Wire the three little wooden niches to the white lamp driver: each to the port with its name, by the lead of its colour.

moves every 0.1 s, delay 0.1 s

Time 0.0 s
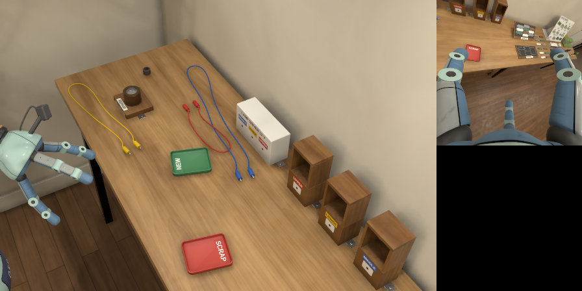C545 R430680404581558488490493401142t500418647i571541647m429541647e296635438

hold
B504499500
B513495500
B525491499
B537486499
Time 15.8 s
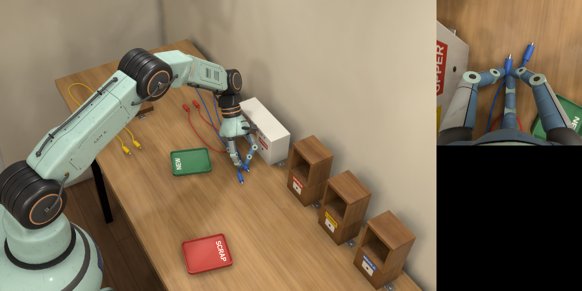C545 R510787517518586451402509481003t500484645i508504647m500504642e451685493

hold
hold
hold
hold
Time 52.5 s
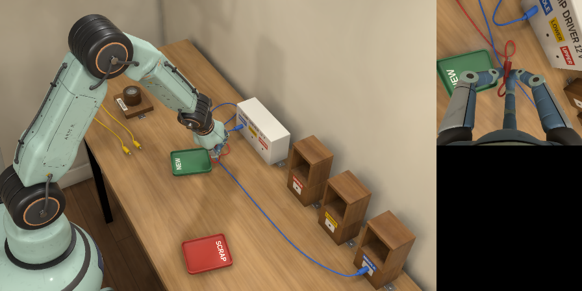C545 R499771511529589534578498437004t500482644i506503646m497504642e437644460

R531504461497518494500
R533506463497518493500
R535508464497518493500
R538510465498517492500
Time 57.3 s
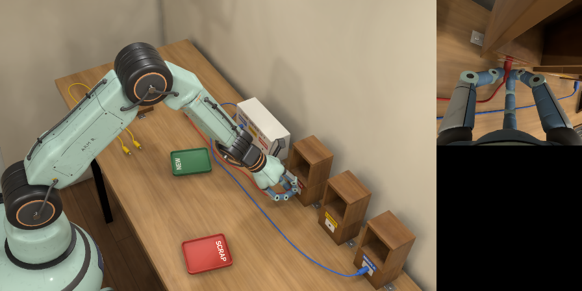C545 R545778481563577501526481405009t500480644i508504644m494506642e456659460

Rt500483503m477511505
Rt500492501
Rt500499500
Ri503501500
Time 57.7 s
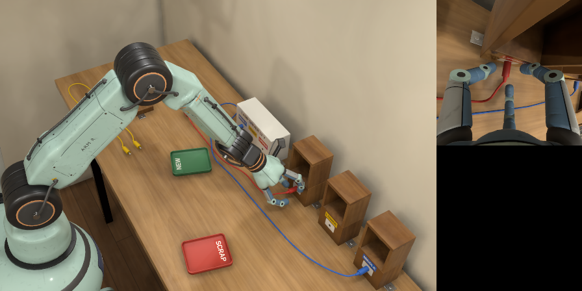C545 R544778481563577501526481405049t500466647i527516646m472517647e456659460

hold
R500500500i503501501
R499500499
R497500498i504501501
R495497497
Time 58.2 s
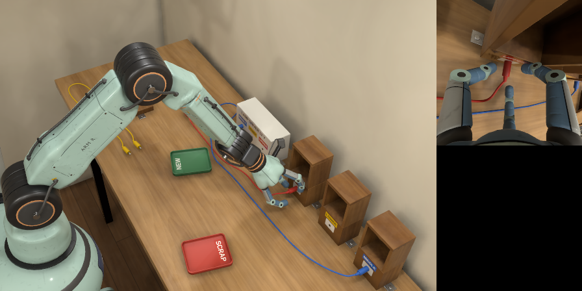C545 R544778481563577501526481405051t500467647i529517647m471517647e456659460

R493493496i500499500
R491487495
R490481495
R486478497500499501500i499500500
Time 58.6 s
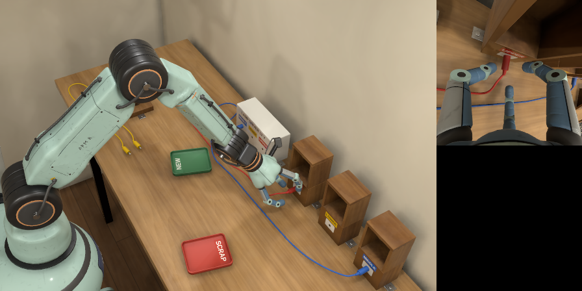C545 R541774479563577501526481405051t500467647i529516647m471517647e452654458

R482478503500496502500
R478486516501491504500
R474497531501486505500
R472503539501483506500
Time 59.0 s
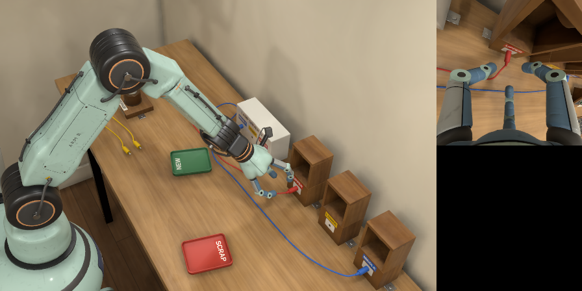C545 R531766486559580510538483409050t500467647i529517647m471517647e444647457

R471504541501483506500
R472503540502483506500
R472503540503482506500
R473502540503482506500
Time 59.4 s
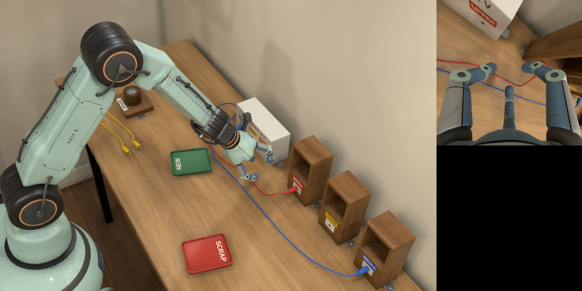C545 R520768502549584524559488420050t500467647i529517647m471517647e441646460

R473501541502481506500
R472501541502481505500
R472501540502482505500
R473500541502482504500
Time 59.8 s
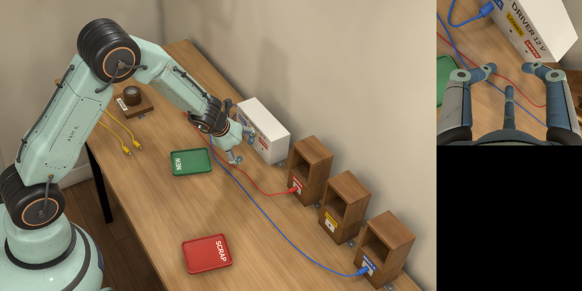C545 R505769522532586539581497442050t500467647i529517647m471517647e440647464

R473500542502481504500
R473501541502481504500
R473501541502481504500
R473502542502482503500
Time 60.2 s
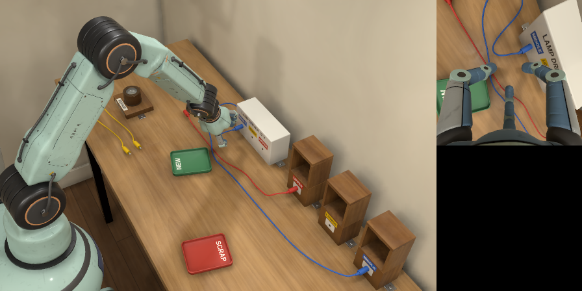C545 R494769538517587547593502464050t500467647i529517647m471517647e439650470

R472504542501482503500
R472506542501481503500
R473507541502481503500
R475508539502482502500
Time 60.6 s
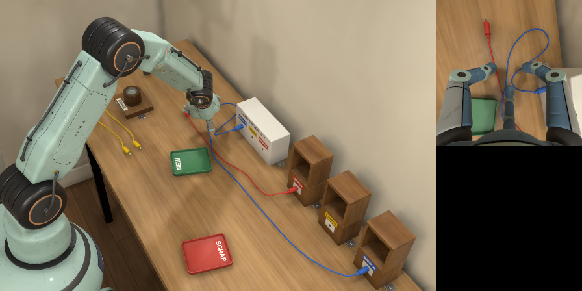C545 R481771556499586550599506491050t500467647i529517647m471517647e440656479

R477509536501484502500
R480508531501487502500
R483506524501489501500
R490503514501493500500
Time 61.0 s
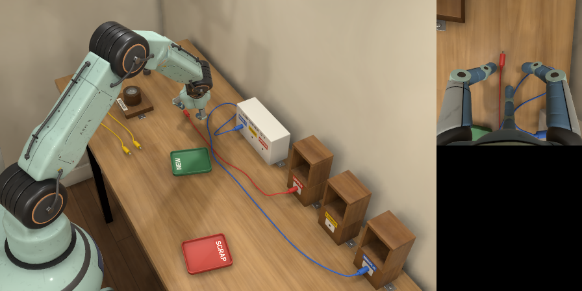C545 R470775572485586549598509515050t500467647i529517647m471517647e440664488

R496501506
hold
hold
R502504500t500504500i496498500m503498500
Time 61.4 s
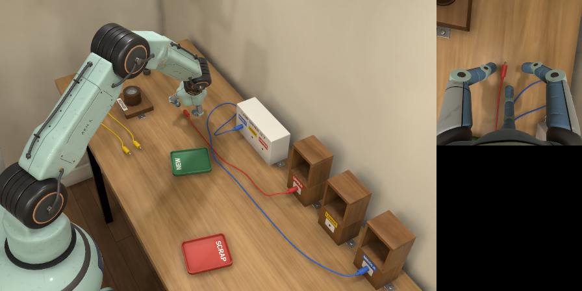C545 R469775574484585549598509518050t500467647i529517647m471517647e440665489

R502508500t500506500i495497500m504497500
R502512500i495497500m504497500
R502513500500501500500t500506500i495497500m505497500
R502513500t500505500i495497500m505498500
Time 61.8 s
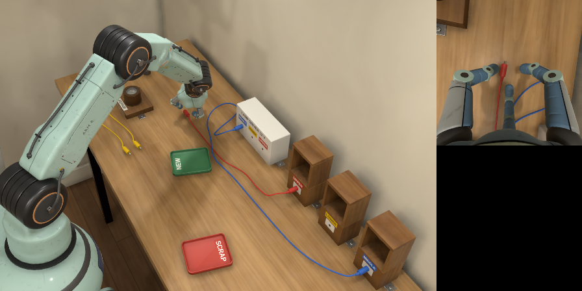C545 R470780574484585549598509517039t500473647i524514647m476514647e441668490

R501512500t500505500i495497500m505498500
R500511500t500505500i495497500m505497500
R500509500t500505500i495497500m504497500
R500507500t500505500i495497500m504497500
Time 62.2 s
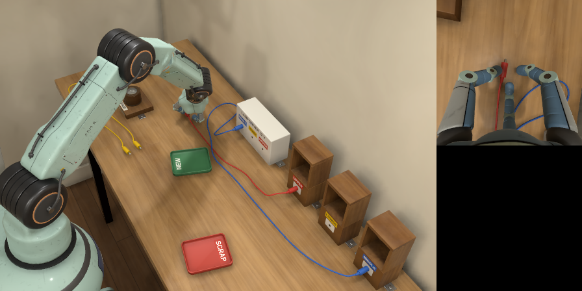C545 R470784574484585550598509517025t500479647i518510647m483510646e442670491

R499508500t500501500i495497500m503498501
R499509501t500499500i495497500m502498501
R499510501i495497500m501498502
R499509501i494497500m499499503
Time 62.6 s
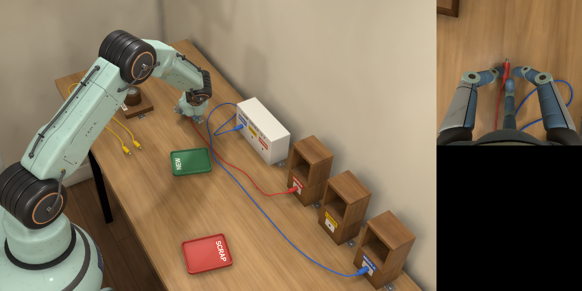C545 R470786573484585550598509517014t500480647i513507647m492506644e443671492

R499509502i494497499m493502503
Ri494497499
Ri494497499
R499508502500500500500t500514494i483490488m509492494
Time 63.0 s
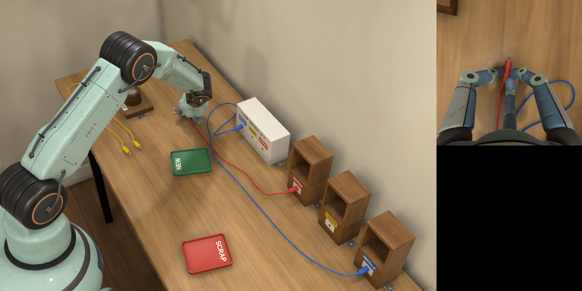C545 R470787573484585550598509517009t500480646i508505647m495506642e443672492

R499508501t500527485i469482471m523484481
Rt500536476i462477455m533479467
Ri463479457
Rt500534477i463479458
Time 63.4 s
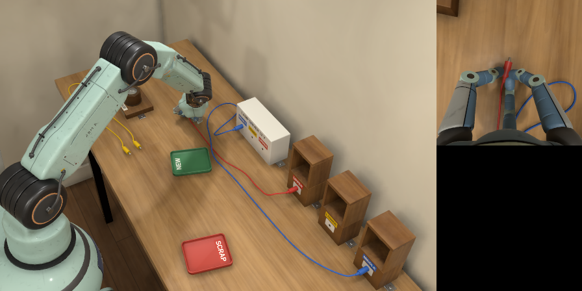C545 R469787574483585550598510517004t500481645i506503646m496504642e443672492

hold
R501504501t500533478
R502492500
R503479497500502499500
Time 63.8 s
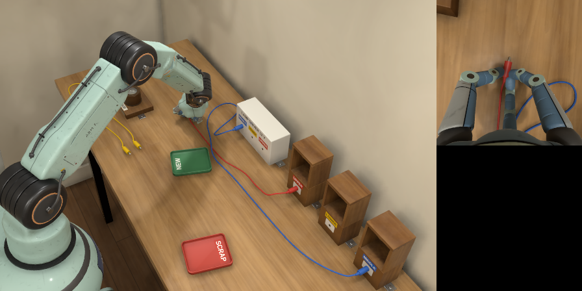C545 R470786574483585550598509517004t500482645i506503646m497504642e443671492

R506471488500508500500t500531480i464480461m529481470
R510473478500514501500t500526485i469483470m524484478
R514480473500517500500t500524487i471484474m522485481
R515486472500518500500
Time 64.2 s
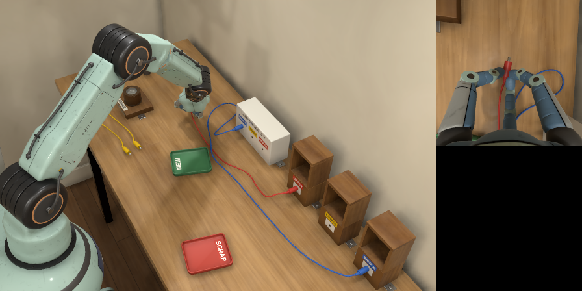C545 R474775566493585552600510499004t500482645i506503646m497505642e440660484

R514487472500518500500
R514488472499518500500t500525486i469483471m523484479
R515490473499518500500t500529483i466481466m526482474
R516492473500518499500t500525485i469483470m523484478
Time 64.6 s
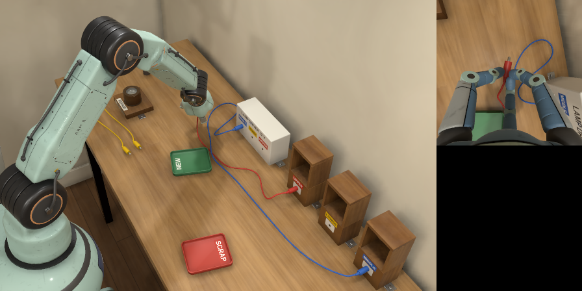C545 R480770555505585552596510475004t500482645i506503646m497505642e437652476

R517495473500518499500t500528483i466481466m526482474
R517498474500518499500t500525486i469483471m523484479
R519501475499518500500
R520504476499518500500
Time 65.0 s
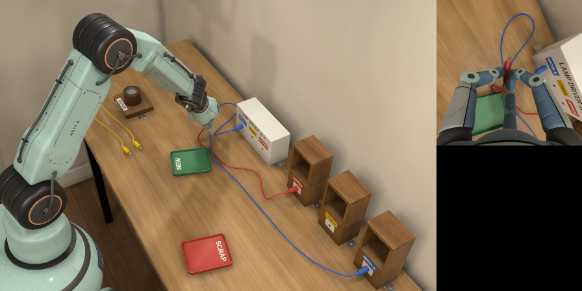C545 R489768543520585549586509449004t500482645i506504646m497505642e436648471

R521508476498519499500t500524487i470484473m522485481
R521510476498519499500
R521510477498518499500t500525485i468483470m523484478
R522511477498518498500t500525486i469484471m523484479
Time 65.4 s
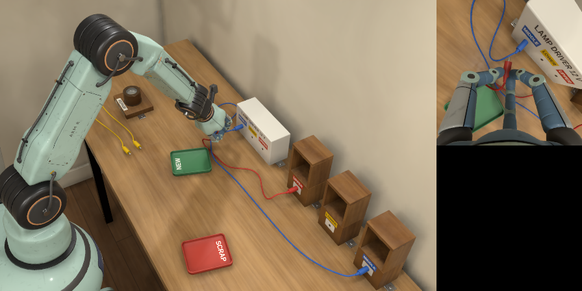C545 R500772531535586538566507425004t500482645i506504646m497505642e438649470

R522511477498518498500t500524487i470484473m522485481
R522510477498518498500t500525485i469482470m523484478
R521510479499517498500i470482471m523484479
R519509481499515498500t500524487i471483473m522485481
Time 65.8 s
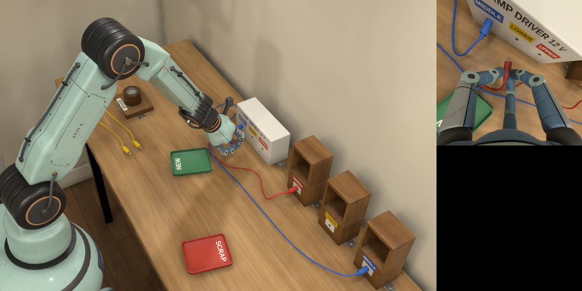C545 R510776521546585526544504410004t500482645i506504646m497505642e442652471

R516507484499512498500
R512505488499509498500
R506503493500506499500
R502501498
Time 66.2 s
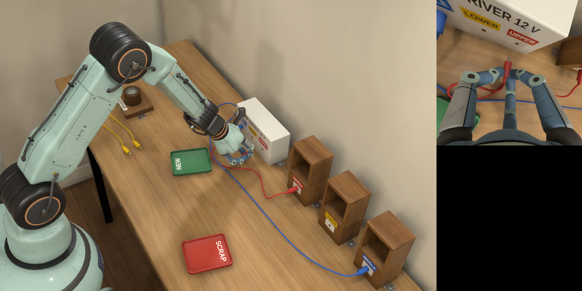C545 R515779515551584518531502405004t500482645i506503646m497505642e444654471

hold
hold
R503500503500501498500
R506500505501502496500
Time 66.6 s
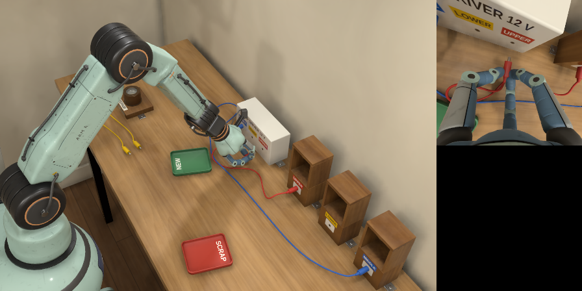C545 R515779515551584518530502405004t500482645i506503646m497505642e444654472

R507500506501502496500
R507499506501501497500
R506499505
R506500503
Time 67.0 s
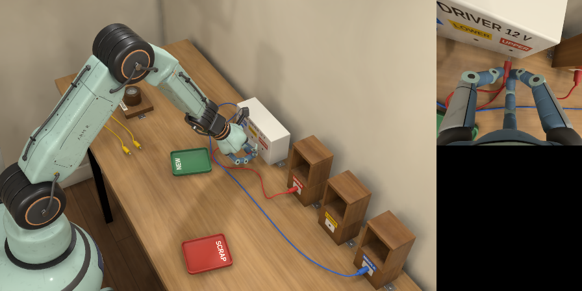C545 R519778518556581518528502404004t500482645i506503646m497505642e445656473

R505500502i470483472
R504500502
R505500503
R506500504
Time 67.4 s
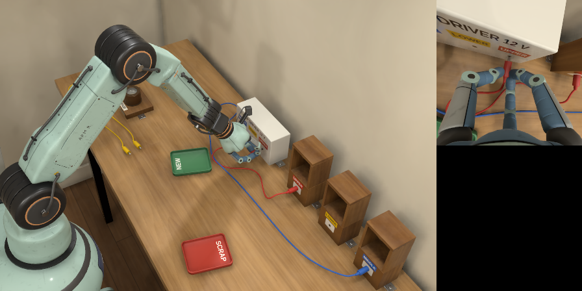C545 R520779519556581518528502404004t500482645i506503646m497505642e446657474

R508499504t500525485i468482469m523484478
R509499505t500528483i466480464m527482474
R510499506t500531480i463479459m530480469
R511499507t500532477i463478457m531479466
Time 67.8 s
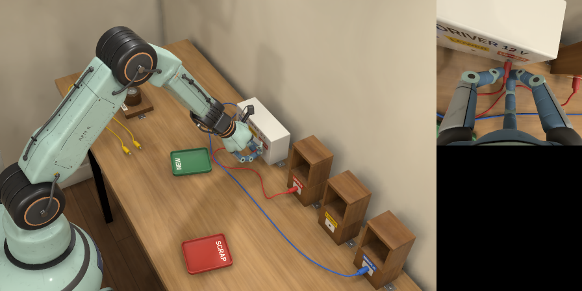C545 R522779520555582518528502404004t500483645i505504646m496505642e447658474

R511500506t500532478
R507500504
R503500501
R499500499
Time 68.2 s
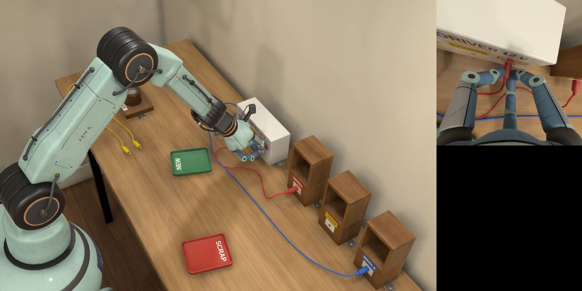C545 R523778520555582518528502404004t500483645i505504646m496506642e447658474

R499500499
hold
Rt500529482i465479463m528480472
Rt500524486i469482471m523483479
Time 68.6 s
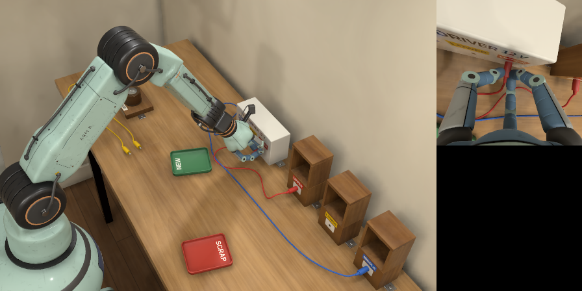C545 R522779520556581518528502404004t500483645i506504646m497506642e447658474

Rt500519490i475486479m518487485
Rt500507497i491495494m507495496
Rt500499500i501500500m500501500
Rt500497499i502501499m498502500
R500500500t500496499i503502499m496502500
Rt500482500i519511499m481509502
